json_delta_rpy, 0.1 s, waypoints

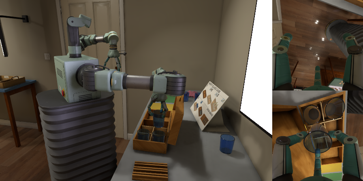R 434 -220 202, 0 -1 -100, 0 100 -1, 67, tips 0 -41 146, 37 20 146, -35 21 146. L 397 312 406, 0 0 -100, 0 -100 0, 142, tips 0 82 147, 71 -41 147, -71 -41 147. Base. Camera -229 -1033 670, 50 81 -29, 85 -53 -1

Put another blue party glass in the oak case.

{"right": {"position": {"x": 26.3, "y": 15.9, "z": -23.4}, "rotation": {"roll": 0.1, "pitch": 0.0, "yaw": 3.0}, "grip": 0.37, "thumb": {"thumb_x": 0.0, "thumb_y": 18.5, "thumb_z": -4.9}, "index": {"index_x": -23.3, "index_y": -15.6, "index_z": -8.0}, "middle": {"middle_x": 22.0, "middle_y": -13.0, "middle_z": -7.6}}, "left": {"position": {"x": -0.1, "y": 0.0, "z": -0.1}}, "base": {"forward": 0.1, "left": -0.5, "turn_left": 0.0}}
